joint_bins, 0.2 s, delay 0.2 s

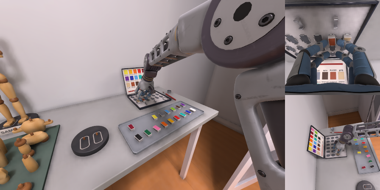R joints -33 26 82 8 48 -109, 852 402 36, 29 31 -90, -74 67 -1, 22, tips 18 -19 147, 18 19 147, -18 15 146, -18 -15 146. Torso joints 26. Base. Head 18 24. Camera 300 219 303, 87 29 -40, 31 -95 0

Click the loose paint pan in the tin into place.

137 132 124 145 134 115 51 128 128 128 128 127 128 128 128 129 128 127 129 128 128 128 128 128 128
